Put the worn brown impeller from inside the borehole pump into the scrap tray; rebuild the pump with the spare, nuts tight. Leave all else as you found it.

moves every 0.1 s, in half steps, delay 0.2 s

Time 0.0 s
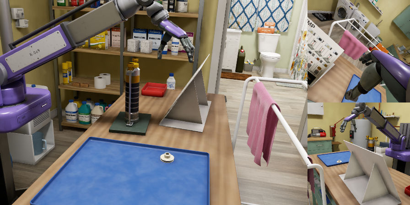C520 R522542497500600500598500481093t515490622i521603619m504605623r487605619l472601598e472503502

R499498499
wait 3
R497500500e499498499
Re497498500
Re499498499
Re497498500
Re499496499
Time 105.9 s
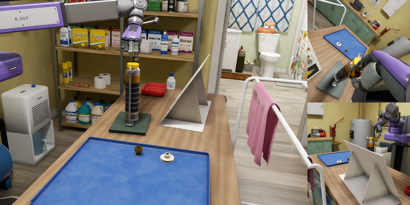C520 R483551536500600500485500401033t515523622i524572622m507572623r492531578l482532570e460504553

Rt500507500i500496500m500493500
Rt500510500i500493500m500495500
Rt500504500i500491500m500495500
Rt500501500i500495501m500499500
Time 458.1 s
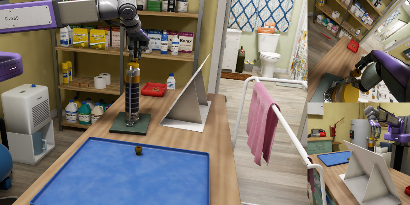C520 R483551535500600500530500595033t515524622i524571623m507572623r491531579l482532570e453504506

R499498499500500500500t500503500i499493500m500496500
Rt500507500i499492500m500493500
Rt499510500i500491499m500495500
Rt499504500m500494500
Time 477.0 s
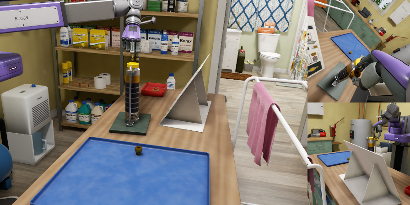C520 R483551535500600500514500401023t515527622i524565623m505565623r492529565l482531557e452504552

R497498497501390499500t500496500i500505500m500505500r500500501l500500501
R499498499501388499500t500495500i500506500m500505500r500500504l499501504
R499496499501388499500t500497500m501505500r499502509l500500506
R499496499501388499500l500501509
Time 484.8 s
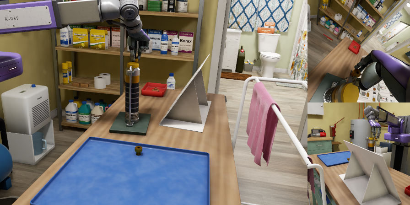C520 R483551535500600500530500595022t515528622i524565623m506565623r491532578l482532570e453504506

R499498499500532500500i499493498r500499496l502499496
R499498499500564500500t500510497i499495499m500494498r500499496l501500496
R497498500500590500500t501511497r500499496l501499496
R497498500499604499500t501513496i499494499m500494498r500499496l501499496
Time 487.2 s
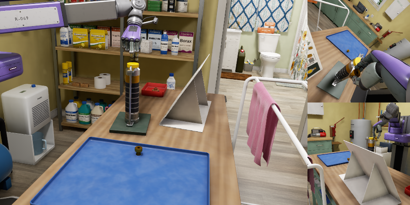C520 R483551535500600500493500400021t515529622i524565623m506565623r492529565l483531556e458504553

R496498499501410499500t500500499i500501500m500501500l500501500
R499498499501396499500i500501500l500500501
R499498499500390497500t500496500i500505500m500505500l500500501
R499498499500390497500t500495500i500505499m500505500r500501504l500500507
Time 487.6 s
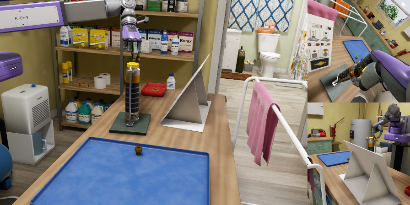C520 R483551535499600500547501412024t515527622i524566623m506566623r491529565l483531556e444504548

R496498499501388499500r500501506l501499508
R497496497501388499500t500498500i500502500l500500507
R499496499501388499500r500501503l500501508
R499498499503390497500t500501500r500501503
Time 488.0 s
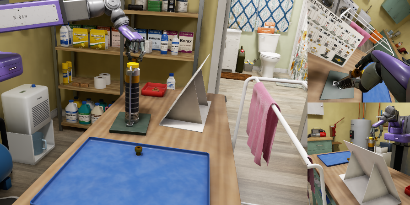C520 R483551535498600499596501471033t515523622i524571623m506571623r491530571l483531563e432505532

R499498499503390497500r500501503l500501506
R498496496504388498500r500501503
R500496497503388500500r500500502
R500498497503390500500r500500502l500501502
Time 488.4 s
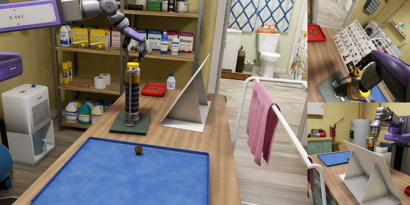C520 R482551536499600499589501545033t515524622i524571623m506571623r491531576l482532569e435505516

R500498497503400500500
R500496497503414500500
R499496499503446500500
hold
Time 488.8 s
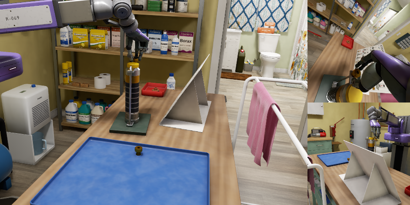C520 R483551535500600499539501592033t515524622i524571623m506571623r491531578l482532570e450504507

R499498499501496501500
hold
hold
Rt500503501i500494500m500496500
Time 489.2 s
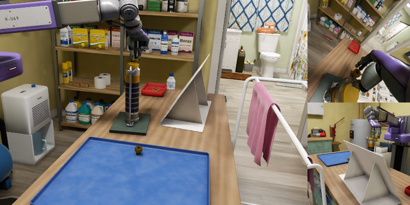C520 R483551535500600500530500595033t515524622i524571623m506571623r491531578l482532570e453504506

Rt500506500i500492500m500494500
Rt500509500i500492499
Rt500505500i500494499m500494500
Rt500500499i500498500m500499500
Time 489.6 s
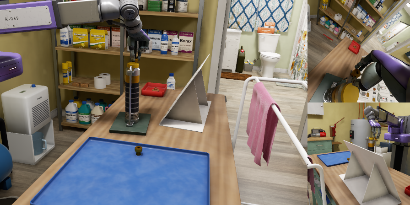C520 R483551535500600500530500595022t515528622i524565623m506566623r491531578l482532570e453504506

Rt501506498i499496500m500497499r500500498l501500499
Rt502512496i499493499m500495498r500499496l501499496
Rt502516495i498491498m499493497l502499496
R497498497500518500500r500499496l502499496
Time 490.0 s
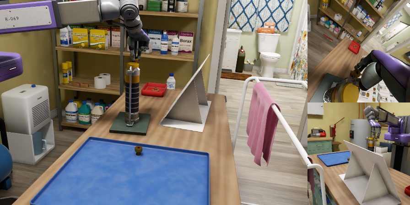C520 R483551536500600500530500595020t515529622i524563623m507565623r491531577l482532569e453504506

R497498497500548500500t502516495i498491498m500492497r500499496l502500496
R499498499500578500500r500499496l501499496
R499498499500598500500r500499496l501499496
R497498497499608499500r500499496l501499496
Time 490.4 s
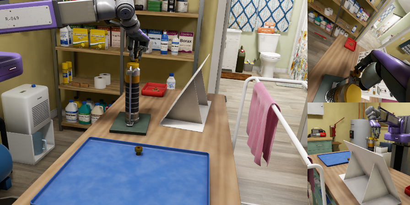C520 R483551536499600500557501582019t515530622i524563623m506564623r492530573l483531563e446505508

R497498497499612499500
R497498497500612497500r500499496l500500498
R497498497500610497500
R497498497499612499500r500500496l500501499
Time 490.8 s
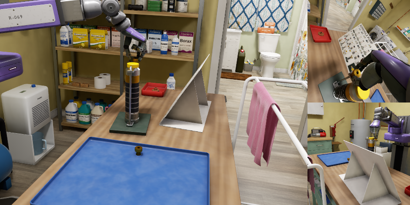C520 R483551536499600501598501520019t515530622i524563623m507564623r492529569l484530559e433505520

R497498497497612500500
R497498497497612500500
R497496497497612500500r500500497l500500499
R499496499497612500500
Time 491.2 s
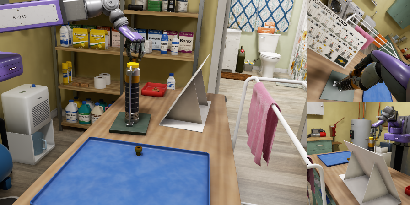C520 R483551535500600501584501445019t515530622i524563623m507564623r492529566l483531557e434505538

R499498499497612500500
R499496499499604501500
R497496497499596501500
R497496497500570503500
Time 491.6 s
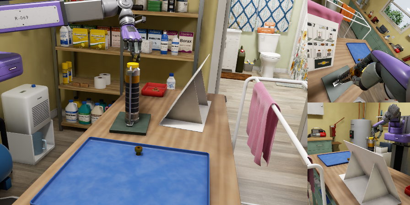C520 R483551535501600501521500402019t515529622i524563623m507564623r492528565l483531556e450504551

R499496499500536503500
hold
hold
R496498499t502512496i499494498m499495498
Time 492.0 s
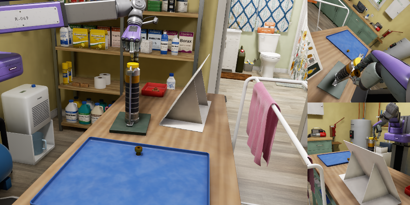C520 R483551535500600500490500401019t515529622i524563623m507564623r492528565l483531556e459504553

R496498499500500497500t500504499i500498500m500498500r500500499
Rt500499500i499500500m500501500r500499500
R496496499500500497500i499500500r499500500
R497496497500498497500t500499500i499500500m500501500r500501500
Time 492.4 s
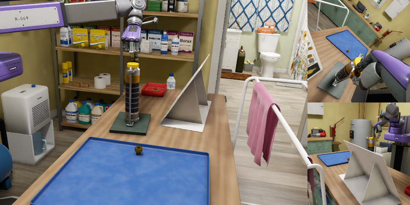C520 R483551535501600500490500401020t515529622i524564623m507565623r492528565l483531556e459504553

R497496497500498497500t500499500i500501500m500501500r500501500
R499490499499494499500t500497500i500503500m500503500
R499482499500488500500t500494500i500508500m500506500r500500503l500500503
R499476499500482503500t500496500r500501505l500500509
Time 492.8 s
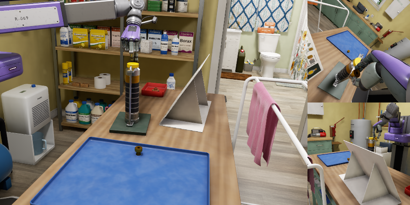C520 R483551535502600500492500400025t515526622i524566623m507567623r492529565l483531556e457504553

R497472497500480503500t500499500i500504500r500501506l500500507
R499472499500476503500l499501509
R499474499500474503500i500499500r499501503
R499476499500472500500r499501503l500501505
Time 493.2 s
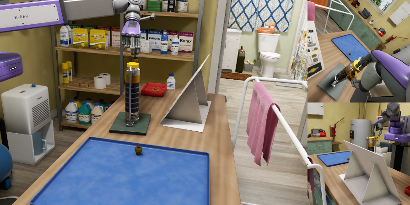C520 R483546535501600500506500400034t515523622i523572623m507572623r492530572l483531564e454499553

R499476499500472500500r499501503l501501503
R497480497500478500500r500501503l501501502
R497486497500484500500l500501502
Rr500500502l500501502
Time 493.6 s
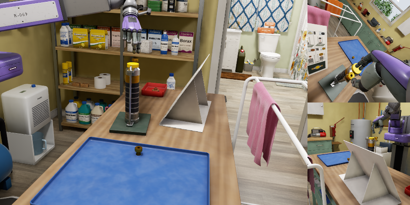C520 R483541535500600500524500403033t515523622i523571623m507572623r491531576l482532569e450496551

R499496499501496499500
R499498499
R499498499500500500500
hold
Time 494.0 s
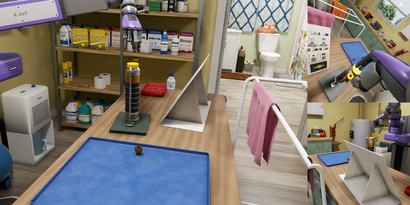C520 R483541535500600500528500404033t515523622i523571623m507572623r491531578l481532570e449495551

hold
R500500480500496500500t500498500i500502500m500502500
R502500458500490500500t500496500i500505500m500505500
R506500428500484500500
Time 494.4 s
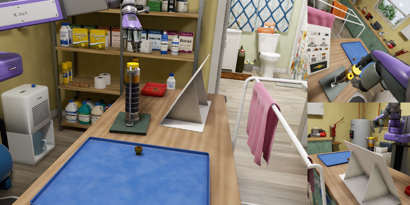C520 R483541535500600500529500404033t515523622i523571623m507572623r491531578l481532570e449495550

R509500409500480500500
R511502397501478499500
R510502391501476499500
R510506388499476499500
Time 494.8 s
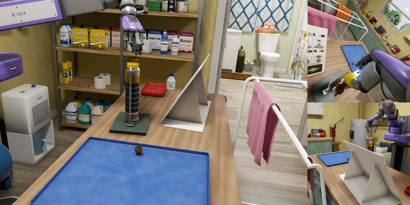C520 R485541518499600500541501409041t515520622i523576623m507576623r491531578l481532570e447496534

R512512389499474499500
R512528395499474499500
R511544399499472499500
R508564411499472499500
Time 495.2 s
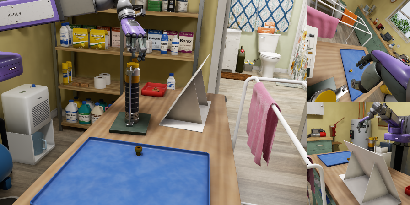C520 R488545496499600500557501418042t515520622i523576623m507577623r491531578l481532570e445499513

R507578423500474497500
R504590435500474497500
R504594443499474499500
R505598446500476500500
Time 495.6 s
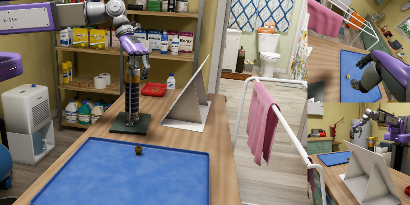C520 R490560480500600500572500430042t515520622i523576623m507577623r491531578l481532570e442512497

R505598446500476500500
R503596448501476499500
R503596448500476497500
R505594449499476499500
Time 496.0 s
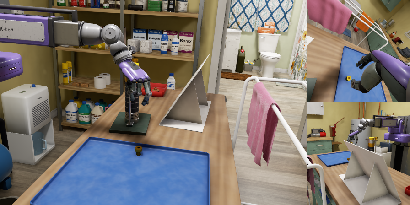C520 R491580469499600500583501444042t515520622i523576623m507577623r491531578l481532570e441528485

R505586455500478500500
R503566465501484499500
R501544476501488499500
R498522487499494499500
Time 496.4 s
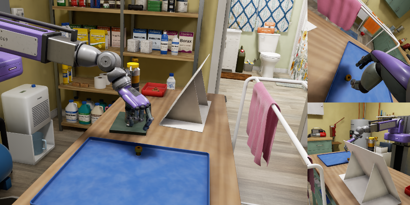C520 R492597460500600500590501457042t515520622i523576623m507577623r491531578l481532570e441542474

hold
hold
hold
hold
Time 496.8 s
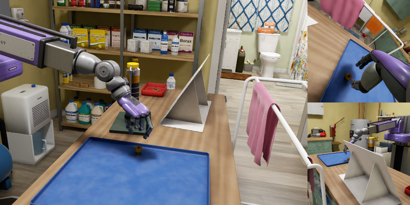C520 R492600459500600500591500459042t515520622i523576623m507577623r491531578l481532570e441545472

hold
R500498500
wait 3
R499518499
R499540499
R500556500
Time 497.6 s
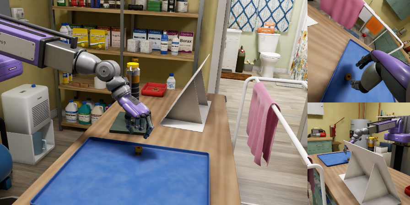C520 R492601459500600500591500459042t515520622i523576623m507577623r491531578l481532570e441546472

R500560500
R499552499
R497538500
R497520500
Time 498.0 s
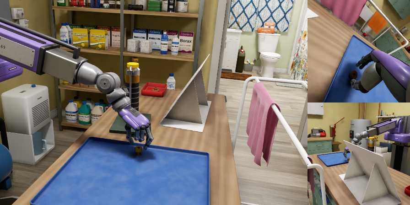C520 R492613459500600500591500459042t515520622i523576623m507577623r491531578l481532570e442555472

hold
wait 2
Rt500505500i500493500m500496500
Rt500509500i500489500m500492500
Rt500512500m500489500
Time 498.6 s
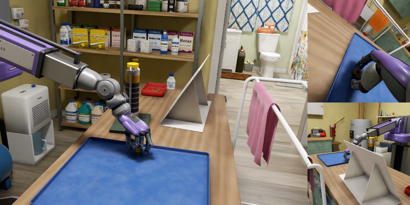C520 R492615459500600500591500459042t515520622i523576623m507577623r491531578l481532570e442558472

Rt500511500i500492500m500489500
Rt500504500i500494499m500494500
Rt501501499i500496499m500499499
Rt501507497i499494499m499497498r500500498l501500499
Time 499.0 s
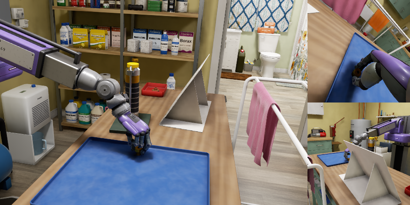C520 R492615459500600500591500459021t514529623i524566623m507566624r491531578l481532570e442558472

Rt502514495i499493499m499495498r500499496l502499496
Rt502518494i499491498m499493497
Rr500499496l502499496
Ri498490498m500493498r500499496l502499496
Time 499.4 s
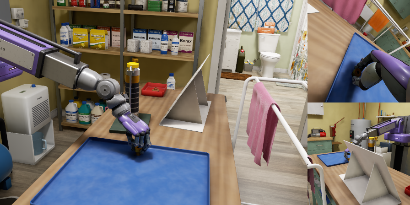C520 R492616459500600500591500459020t515530622i524564623m506565623r491531576l482532568e442558472

Rm500493498r500499496l501499496
Rr500499496l501499496
Rt501515495r500499496l501499496
Ri499491498r500499496
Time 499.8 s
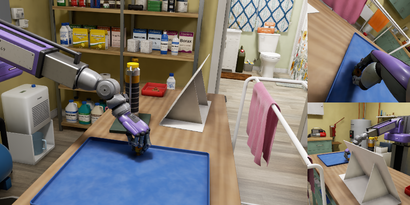C520 R492616459500600500591500459019t515530622i524564623m506564623r492530572l484530563e442558472

R499494499r500499496l500500498
R499476499r500499496
R499454499
R499426501500498500500r500500496l500501499
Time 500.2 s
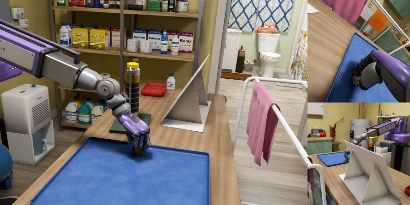C520 R492615459500600500591500459019t514530622i524563623m506564623r492528568l484530559e442556472

R497406506500494500500
R493396516501484501500
R491398527501472501500
R489406537500464500500
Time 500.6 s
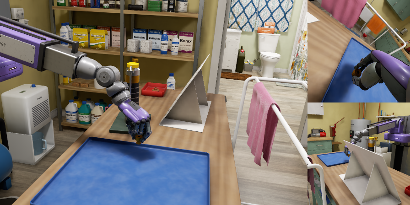C520 R492599460500600500592500462019t514530622i524563623m506564623r492528565l483530557e441542473

R490414540501460499500
R488416541501458499500
R488418541501458501500
R488420541501458501500t502516495r500501498l501500500
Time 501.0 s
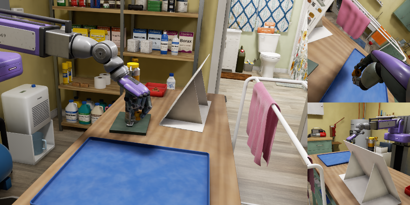C520 R491583466500600499598500482019t514530622i524563623m506564623r492528565l483531557e438530473

R490420540503458500500
R490420540501458499500
R488420541501458501500
R488420541501458501500
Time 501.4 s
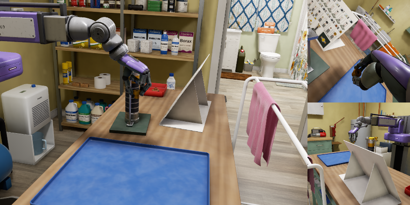C520 R488564476500600500599500515019t514530622i524563623m506564623r492529564l483531556e437514474

R490422543501458501500
R488432547503458500500
R487444554503458500500
R484462563501458501500
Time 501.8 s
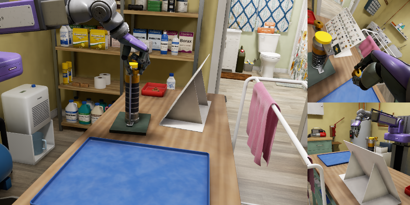C520 R486548485500600499590500543019t514530622i524563623m506564623r492529564l483531556e439501475

R482480571501458501500
R480498575501460501500
R482508574501462501500
R484512560501470501500
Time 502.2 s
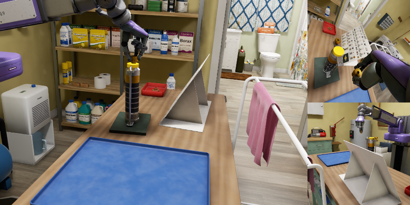C520 R483542498500600499574500567019t514530622i524563623m506564623r492529564l483531556e441497482

R488508541503480500500
R492504520501490499500
hold
hold
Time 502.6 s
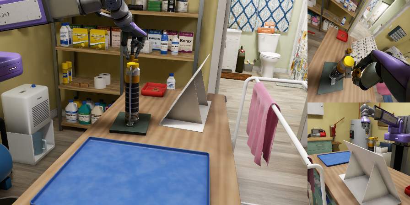C520 R480544509500600500560500580019t514530622i524563623m506564623r492529564l483531556e442499487

R499498499501500501500
R499498499
hold
R497500497500496500500t503516495i498491498
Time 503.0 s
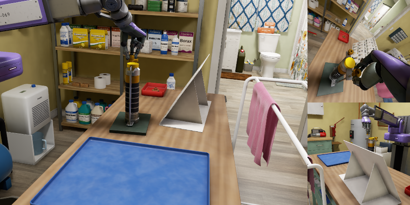C520 R480544510500600500560500580019t514530622i524563623m506564623r492529564l483531556e442499487

R497504497500492500500
R499506499500486500500
R499508499500484500500
R499508499501482499500
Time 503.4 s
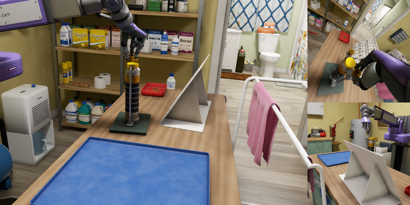C520 R480545510500600500558500582019t515530622i524563623m506564623r492529564l483531556e443499487

R497508497500484500500
R497510497500486500500
R499512499500490500500
R499516499500494500500
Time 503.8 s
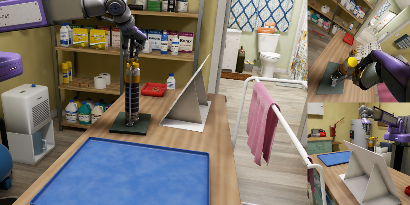C520 R480547509500600500547500589019t515529622i524563623m506564623r492529564l483531556e446501485

R499518499500494500500
R499514499
hold
hold
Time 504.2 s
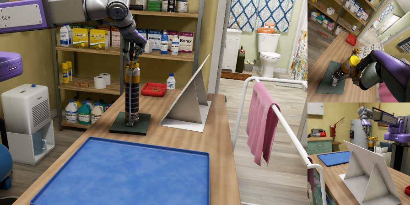C520 R480550510500600500542500591019t515529622i524563623m506564623r492529564l483531556e447504485

R497498497
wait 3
R497498497500534500500
R499498499500568500500
R496498499500596500500
